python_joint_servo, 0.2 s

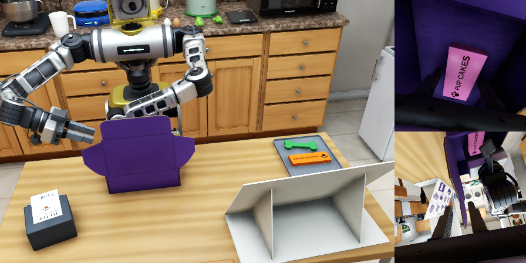R joints 71 44 -54 76 -54 78 -62, 525 -132 240, -1 88 -47, -100 -1 0, 30. L joints 84 1 -102 79 -100 92 -11, 436 -3 23, 6 28 -96, -100 1 -6, 71. Torso joints 387. Base. Camera 1408 75 840, -81 10 -57, 13 99 -3
right.servo_j([1.239, 0.762, -0.950, 1.328, -0.947, 1.357, -1.087])
right.gripper.move(0.030)
left.servo_j([1.473, 0.024, -1.778, 1.371, -1.744, 1.609, -0.194])
left.gripper.move(0.071)
torso.move(0.387)
base.move(0.000, 0.000, 0.000)

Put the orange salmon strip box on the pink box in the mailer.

right.servo_j([1.239, 0.763, -0.950, 1.329, -0.947, 1.357, -1.086])
left.servo_j([1.515, 0.040, -1.748, 1.410, -1.713, 1.647, -0.185])
